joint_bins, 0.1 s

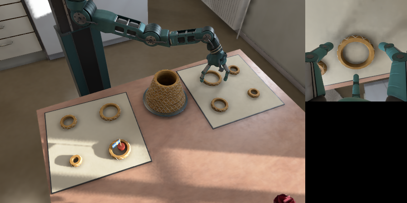R joints -47 69 36 -12 -66 -162, 543 472 36, 0 0 -100, -86 -51 0, 126, tips 0 -72 152, 62 36 153, -62 36 152. Torso joints 590. Base. Camera 1141 -309 948, -52 35 -78, 55 83 0

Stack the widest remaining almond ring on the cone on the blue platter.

128 127 127 128 130 128 219 128 128 128 128 128 128 128 128 128 128 128 128 128
